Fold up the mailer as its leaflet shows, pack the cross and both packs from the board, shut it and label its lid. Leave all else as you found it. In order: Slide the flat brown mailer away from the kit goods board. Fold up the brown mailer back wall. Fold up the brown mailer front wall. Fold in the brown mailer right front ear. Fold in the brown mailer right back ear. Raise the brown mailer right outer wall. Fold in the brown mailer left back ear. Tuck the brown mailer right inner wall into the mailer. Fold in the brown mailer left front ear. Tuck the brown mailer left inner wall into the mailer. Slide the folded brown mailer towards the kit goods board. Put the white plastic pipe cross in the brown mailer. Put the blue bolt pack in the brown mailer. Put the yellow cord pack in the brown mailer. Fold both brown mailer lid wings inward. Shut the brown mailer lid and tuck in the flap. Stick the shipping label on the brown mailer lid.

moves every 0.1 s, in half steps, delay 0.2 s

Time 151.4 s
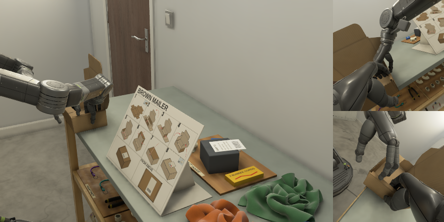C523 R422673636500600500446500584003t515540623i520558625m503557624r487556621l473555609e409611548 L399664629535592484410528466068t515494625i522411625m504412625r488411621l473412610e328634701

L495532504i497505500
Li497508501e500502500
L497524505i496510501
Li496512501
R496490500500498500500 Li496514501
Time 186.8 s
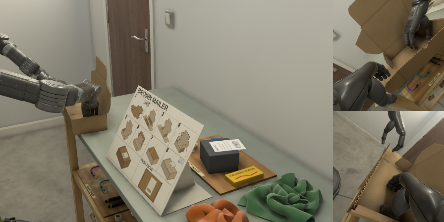C523 R416679643500600500472500596050t515514625i522579625m504579626r488580622l472582609e410610548 L379670685514599503403514481051t515486625i521421625m504421625r488420622l472418609e293606732

R500524496 L572512521499498506500
L577514513
Rm499501500 L576512496t500499500e562504480
L571512480e565508475
L560512461t501497500e565512470
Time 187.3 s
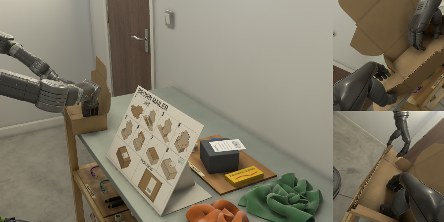C523 R416679643500600500472500596050t515514625i522579625m505579625r488580622l472582609e410610548 L388672688510599502403510480052t515487625i521421625m504421625r488420622l472418609e301607730

L551510445e562518467
L532506433t502497500e555518468
L517500428t502497500
L495496430
Rt496506499 L484492435
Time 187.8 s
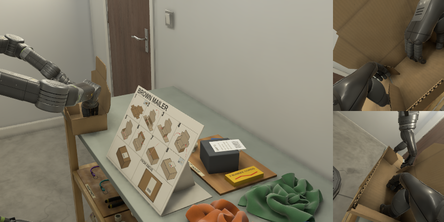C523 R416679643500600500472500596050t515514624i522579625m504579625r488580622l472582609e410610548 L403674679510599502403510480050t514486625i521421625m504421625r488420622l472418609e316610724

L483494460
L494496486t501501499
L508502524500500504500
Rt496506500 L519502555499500506500t500503500
L517500581499500506500t500503500
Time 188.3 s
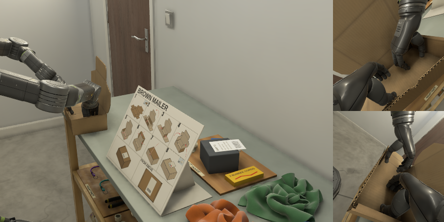C523 R416679643500600500472500596050t515515624i522579625m504580625r488580622l472582609e410610548 L401673667510599502403511480047t515482624i521421625m504421625r488420622l472418609e321612720

L507500587t499503500e465472529
L491500588t499501500
Rm501500500 L483500581
L487500556
hold
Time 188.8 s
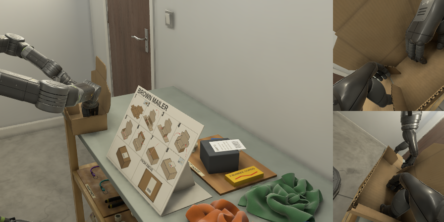C523 R416679643500600500472500596050t515514624i522579625m504579625r488580622l472582609e410610548 L403673683507600502402507480051t515486624i521421625m504421625r488420622l472418609e315608725

L501500503
Rt496506500
hold
Rm499500500
hold
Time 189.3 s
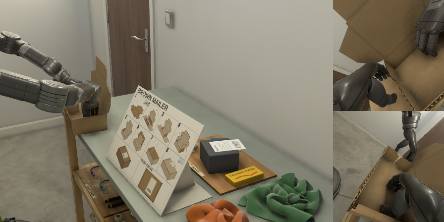C523 R416679643500600500473500596050t515514624i522579625m505580625r488580622l472582609e410610548 L401673690507600502402507480050t515486624i521421625m504421625r488420622l472418609e310606728

L499502502
hold
Rt495506501m500500501
hold
hold
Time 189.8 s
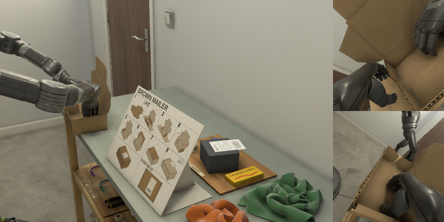C523 R416679643500600500472500596050t515514624i522579625m504579625r488580622l472582609e410610548 L400674691507600502402507480050t515486624i521421625m504421625r488420622l472418609e309606728

hold
L496496507500514504500
Rt495505499 L490490515501530507500
Rt496505499m500500499 L485486521503538508500
L483486520501540507500
L483486520501540507500e485456512
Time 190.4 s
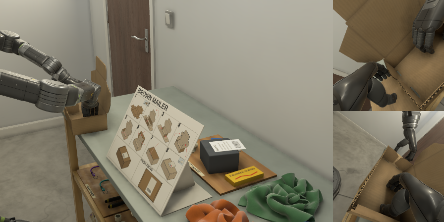C523 R416679643500600500473500596050t515515625i522579625m504579626r488580622l472582609e410610548 L399673691506600501401506485050t515486624i521421625m504421625r488420622l472418609e308604729

L485484521501540507500
Rt496505499 L485484520501540507500
L485486520500540509500
L485486521501540507500
Rt497505500 L484488519499540506500
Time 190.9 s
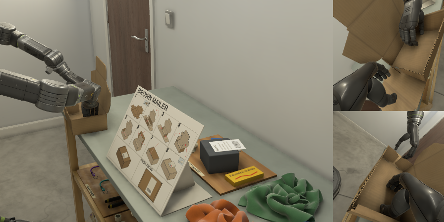C523 R416679643500600500473500596050t515514624i522579625m504579625r488580622l472582609e410610548 L394669696500600502402499521050t515486624i521421625m504421625r488420622l472418609e304595732

Ri499500501 L479490519497536501500
L477492519495534497500
L474496520490532493500
L474498520486528488500
L470504523481526481500
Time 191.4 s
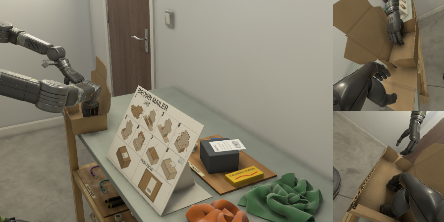C523 R416679643500600500472500596050t515514624i521579626m504579625r488580622l472582609e410610548 L389667701498600501413498549050t515486624i521421625m504421625r488420622l472418609e300594733

L467506526478522477500
Ri500501499 L467508526477520475500
Rt498506500 L468508524477520475500
L468508522475520474500
L468508522475520474500
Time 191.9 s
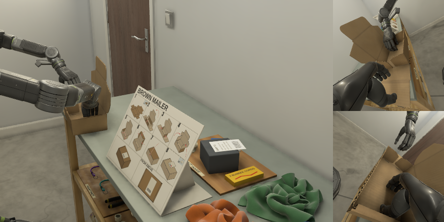C523 R416679643500600501472499596050t515514624i521579626m504579625r488580622l472582609e409610548 L382667706512598485426519565050t515486624i521421625m504421625r488420622l472418609e288602734

L468510524475520474500
L470508523478518477500
Rt498506501 L481506515486512484500
L495502506493506492500
L503500499498502499500
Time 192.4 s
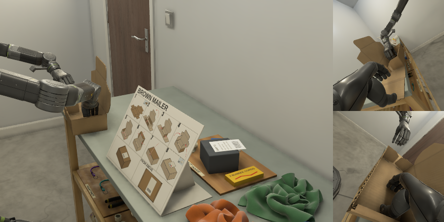C523 R416679643500600500472500596051t515514624i521580625m504579625r488580622l472582609e410610548 L375668710527590466442544569050t515486624i521421625m504421625r488420622l472418609e280611732

hold
hold
Rt498506500 L502528496502502501500e505526491
L502554496502504501500e512548481
Rt498506499 L503570495500506500500e519558476
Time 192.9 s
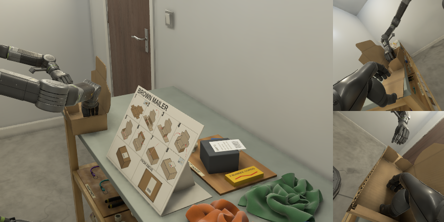C523 R416679643500600500472500596050t516514625i521580625m504579625r488580622l472582609e410610548 L374669711530587460447550569050t515486624i521421625m504421625r488420622l472418609e280613732

L506562492500506500500e523548478
L515542476e521530486
L521516464
L522482466
L516458477
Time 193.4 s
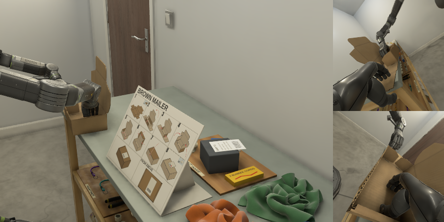C523 R416679643500600500472500596050t516514624i521580625m504579625r488580622l472582609e410610548 L374682709529587459450550571050t515486624i521421625m504421625r488420622l472418609e284623727

L519434489500504500500
L526422489502508501500
L537414481503512504500e532464512
L544416471504512505500t500499501
L548422459506512505500
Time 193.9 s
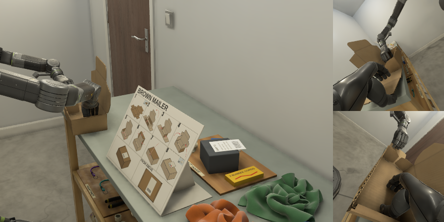C523 R416679643501600500472500596050t516514624i521580625m504579625r488580622l472582609e410610548 L379672704528587459452549572051t515487624i521421625m504421625r488420622l472418609e285620729

L549430449511510505500t500498501
L548438437512510506500t500497500
L546448429512510506500e555472497
L545460422511510505500t500496499e558474492
L545472417511508505500
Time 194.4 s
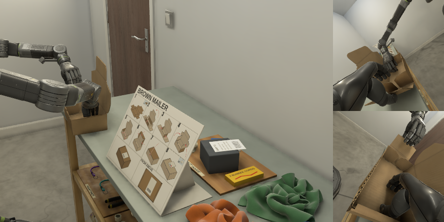C523 R416679643500600500472500596050t516514624i521580625m504579625r488580622l472582609e410610548 L389654695520591463456542579052t515487625i521421625m504421625r488420622l472418609e296613730

L545484413511508505500
Rt498506501 L543498412512508506500t499498500
L540512410513506505500e566494473
L537520415512504504500e559494472
L522518444
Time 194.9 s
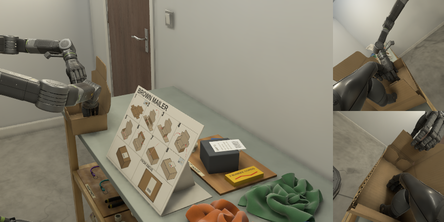C523 R416679643500600500472500596050t516514624i521580625m504579625r488580622l472582609e410610548 L398648678513594469460533585049t516485624i521421625m504421625r488420622l472418609e311609726

L511508474502502501500
hold
Rt497505499
Lt500495499
L496492516502500501500
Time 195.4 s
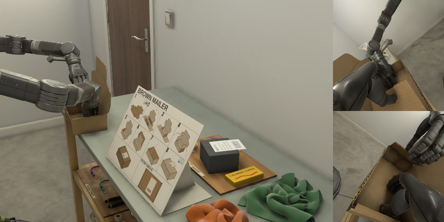C523 R416679643500600500472500596050t516515625i521580625m504579625r488580622l472582609e410610548 L403651664510596475462526589052t514487625i521421625m504421625r488420622l472418609e319608723

L486474545505500503500
L477458571509500505500
L471454582511500505500
L473454583512500506500e468458524
L473454583515500506500t500500501e471456521
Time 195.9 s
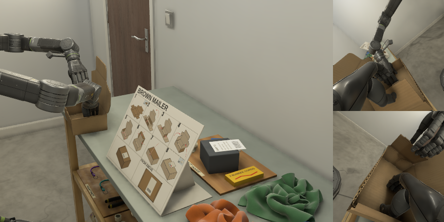C523 R416679643500600500472500596050t516515624i521580625m504579625r488580622l472582609e410610548 L400647671509597478462523589048t515483624i521421625m504421625r488420622l472418609e316605725

Rt497505500 L471468591t501501501e468468519
L463494602502500501500t500502501e459492519
L458516616496502500500t500502500e449510516
L457526619492502498500e455514513
Rt497504500 L457528619492502498500e466512509
